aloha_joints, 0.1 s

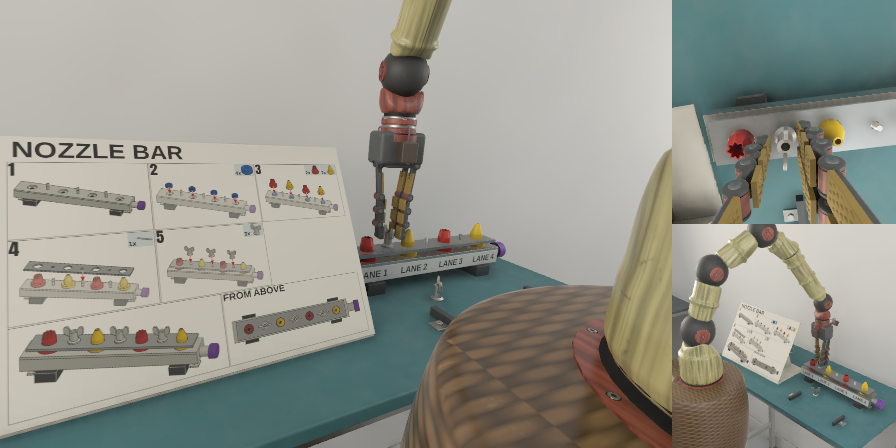R joints 11 18 30 96 0 36 169, 570 -103 118, 1 0 -100, 1 -100 0, 25. Torso joints 281. Base. Camera 0 247 289, 89 -37 -25, -37 -93 6
[0.190, 0.313, 0.515, 1.675, 0.001, 0.627, 2.945, 0.19, 0.281, 0.000, 0.000, 0.000]

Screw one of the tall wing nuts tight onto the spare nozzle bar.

[0.193, 0.280, 0.495, 1.680, 0.003, 0.676, 2.661, 0.19, 0.282, 0.000, 0.000, 0.000]
